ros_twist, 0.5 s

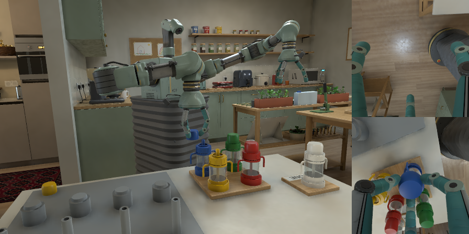R 448 -277 174, 0 0 -100, -22 98 0, 38, tips 0 -27 146, 24 14 146, -22 14 146. L 526 339 336, 0 0 -100, 0 -100 0, 142, tips 0 82 147, 71 -41 147, -71 -41 147. Base. Camera 1006 -870 373, -72 67 -17, 68 73 -4

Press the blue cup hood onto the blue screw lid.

right_twist: {linear: {x: 0.031, y: 0.045, z: -0.007}, angular: {x: 0.00, y: 0.00, z: 0.05}}
right_gripper: {position: 0.024}
right_thumb: {thumb_x: 0.000, thumb_y: 0.000, thumb_z: 0.000}
right_index: {index_x: -0.001, index_y: 0.002, index_z: 0.002}
right_middle: {middle_x: 0.000, middle_y: 0.000, middle_z: 0.000}
left_twist: {linear: {x: 0.000, y: 0.001, z: 0.000}, angular: {x: 0.00, y: 0.00, z: 0.00}}
left_gripper: {position: 0.142}
left_thumb: {thumb_x: 0.000, thumb_y: 0.000, thumb_z: 0.000}
left_index: {index_x: 0.000, index_y: 0.000, index_z: 0.000}
left_middle: {middle_x: 0.000, middle_y: 0.000, middle_z: 0.000}
cmd_vel: {linear: {x: 0.000, y: 0.000}, angular: {z: 0.000}}
